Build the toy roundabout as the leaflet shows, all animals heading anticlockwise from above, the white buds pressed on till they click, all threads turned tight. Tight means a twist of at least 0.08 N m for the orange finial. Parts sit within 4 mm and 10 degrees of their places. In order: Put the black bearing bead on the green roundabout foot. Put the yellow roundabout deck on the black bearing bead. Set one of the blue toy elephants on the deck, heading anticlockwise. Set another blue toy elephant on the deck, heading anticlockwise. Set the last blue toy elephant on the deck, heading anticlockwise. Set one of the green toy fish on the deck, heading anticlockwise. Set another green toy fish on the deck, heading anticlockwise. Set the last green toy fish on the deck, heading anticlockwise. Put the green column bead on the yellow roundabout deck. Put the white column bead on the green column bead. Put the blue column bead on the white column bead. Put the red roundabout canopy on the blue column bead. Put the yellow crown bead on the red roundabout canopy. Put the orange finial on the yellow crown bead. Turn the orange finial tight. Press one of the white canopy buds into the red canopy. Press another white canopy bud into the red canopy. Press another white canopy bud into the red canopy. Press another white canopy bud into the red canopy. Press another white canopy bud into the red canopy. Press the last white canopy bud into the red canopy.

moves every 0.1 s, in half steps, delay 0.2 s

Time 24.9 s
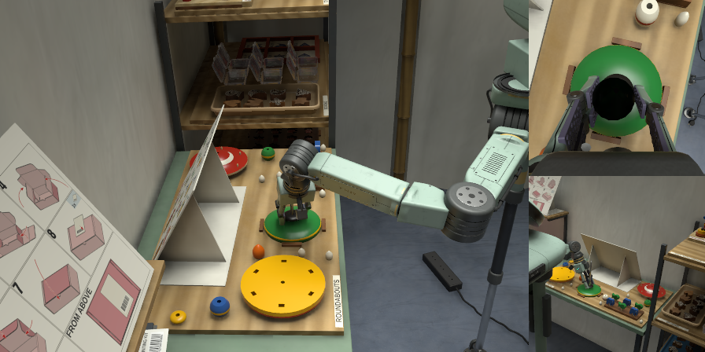C532 R508713550493590544599500515046e593670483

hold
hold
hold
hold
hold
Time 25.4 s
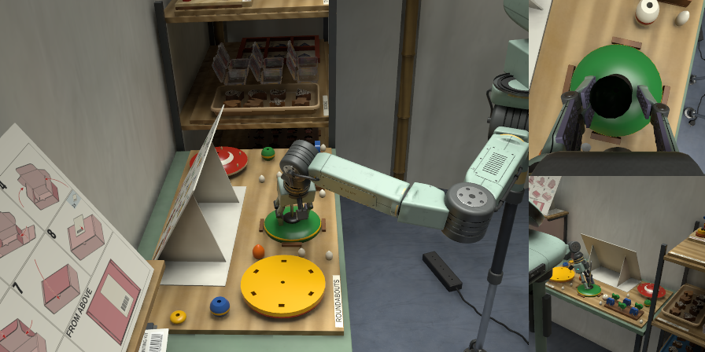C532 R508713549493589544599500515057e593670483

R501490494
R502472483
R506462461504486497500
R513466435510460494500
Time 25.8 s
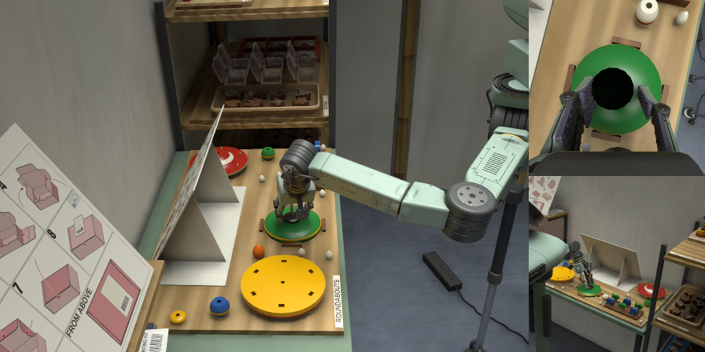C532 R508711548494590544599500514057e593670483

R516472414518440491500
R519474404523434489500
R519478400527432487500e587522465
R519478400530434486500
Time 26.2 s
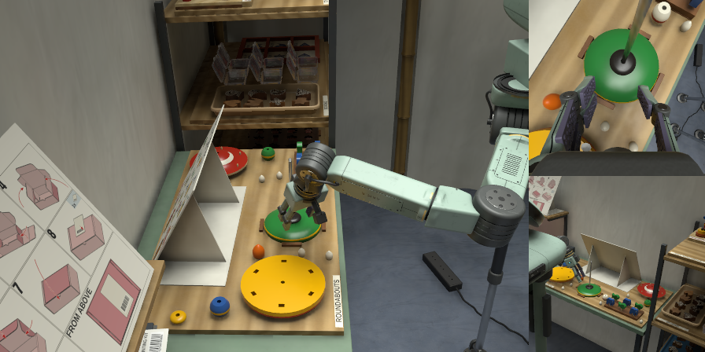C532 R511704533482586548589493546057e604668477

R519478400532436485500
R520476398535436484500
R521478401538438483500
R520482407538446483500e568490489
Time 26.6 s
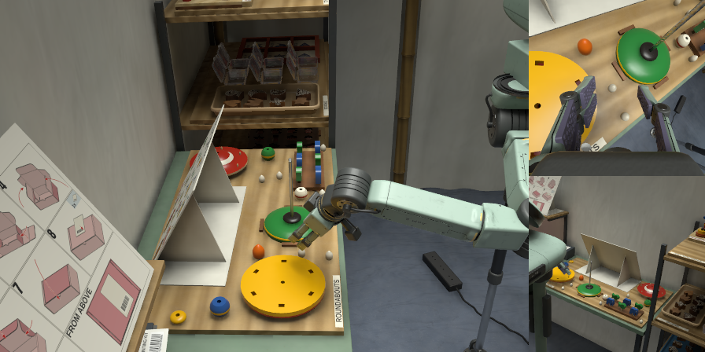C532 R516699511465576554554470578057e623672471

R517488408539448484500e567430487
R516496410542448483500
R517510412547446481500e552412499
R514528422552448481500e532424503
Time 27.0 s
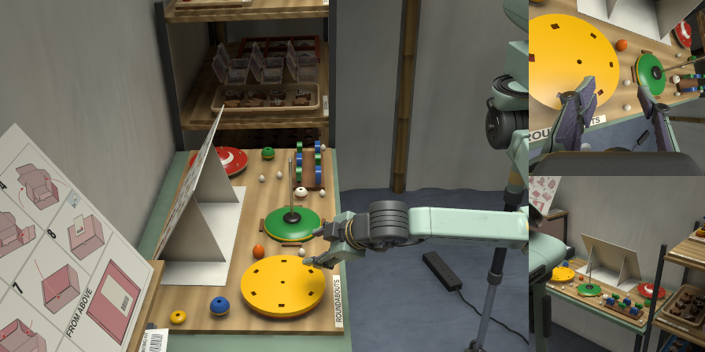C532 R520696491450565557515441580057e638667468

R513540435551452483500e521456504
R509552451549458482500e508486502
R506552465543466486500e498502499
R503542481531476491500e498506499
